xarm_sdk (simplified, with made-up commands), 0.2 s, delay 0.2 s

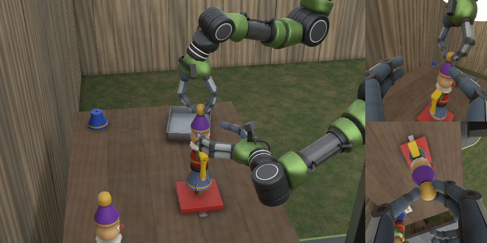R 560 -4 327, -10 20 -98, -96 22 15, 18, tips 0 -16 144, 12 18 146, -12 18 146. L 549 133 328, 62 -79 0, -79 -62 0, 75, tips 0 47 146, 12 -45 147, -12 -45 147. Base. Camera 788 1139 991, -13 -84 -52, -99 16 0
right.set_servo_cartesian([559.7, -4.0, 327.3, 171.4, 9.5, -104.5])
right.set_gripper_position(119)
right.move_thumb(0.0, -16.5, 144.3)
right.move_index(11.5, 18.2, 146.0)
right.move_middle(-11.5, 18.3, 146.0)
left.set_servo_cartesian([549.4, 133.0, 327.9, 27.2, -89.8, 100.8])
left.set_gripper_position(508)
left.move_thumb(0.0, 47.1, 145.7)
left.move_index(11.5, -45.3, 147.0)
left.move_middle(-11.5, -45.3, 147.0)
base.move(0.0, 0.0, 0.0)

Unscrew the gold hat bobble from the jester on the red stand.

right.set_servo_cartesian([559.8, -3.8, 328.8, 172.2, 9.9, -79.4])
right.set_gripper_position(118)
right.move_thumb(0.0, -17.6, 144.4)
right.move_index(11.5, 19.4, 146.0)
right.move_middle(-11.5, 19.4, 146.1)
left.set_servo_cartesian([548.7, 133.1, 328.3, -1.1, -89.8, 129.1])
left.set_gripper_position(509)
left.move_thumb(0.0, 47.4, 145.7)
left.move_index(11.5, -45.7, 147.0)
left.move_middle(-11.5, -45.7, 147.0)
base.move(-0.1, 0.1, 0.0)
